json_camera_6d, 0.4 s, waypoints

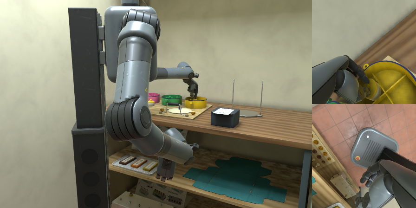R 52 261 1117, 1 15 99, -23 96 -14, 35, tips 17 21 124, 26 72 125, 6 73 124, -15 73 121. L 249 -48 1793, 1 98 20, -55 17 -82, 0, tips 16 -35 123, 24 -58 125, 6 -45 64, -13 -42 57. Base. Camera 1244, -1 -98 -21
{"right": {"position": [0.052, 0.261, 1.117], "rotation": [0.973, 0.227, -0.042, -0.231, 0.962, -0.144], "gripper": 0.035, "thumb": [0.017, 0.021, 0.124], "index": [0.026, 0.072, 0.125], "middle": [0.006, 0.073, 0.124], "ring": [-0.015, 0.073, 0.121]}, "left": {"position": [0.249, -0.048, 1.793], "rotation": [0.837, 0.099, -0.538, -0.547, 0.172, -0.819], "gripper": 0.000, "thumb": [0.016, -0.035, 0.123], "index": [0.024, -0.058, 0.125], "middle": [0.006, -0.045, 0.064], "ring": [-0.013, -0.042, 0.057]}, "base": [0.000, 0.000, 0.000]}

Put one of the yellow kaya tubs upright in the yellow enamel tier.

{"right": {"position": [0.052, 0.261, 1.116], "rotation": [0.973, 0.227, -0.042, -0.231, 0.962, -0.143], "gripper": 0.035, "thumb": [0.017, 0.021, 0.124], "index": [0.026, 0.072, 0.125], "middle": [0.006, 0.073, 0.124], "ring": [-0.015, 0.073, 0.121]}, "left": {"position": [0.248, -0.043, 1.793], "rotation": [0.837, 0.099, -0.538, -0.547, 0.175, -0.819], "gripper": 0.000, "thumb": [0.019, -0.045, 0.120], "index": [0.023, -0.048, 0.121], "middle": [0.006, -0.044, 0.064], "ring": [-0.013, -0.041, 0.057]}, "base": [0.000, 0.000, 0.000]}
